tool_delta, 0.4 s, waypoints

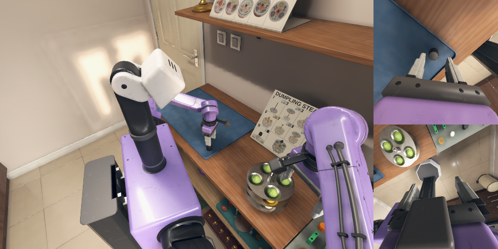R 232 465 250, 0 100 0, 32 0 -95, 94. L 51 774 745, 0 100 0, -49 0 -87, 50. Base. Camera 863, -7 66 75, 99 10 0

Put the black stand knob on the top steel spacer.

R501501500 L488495566500500501500 B500500500
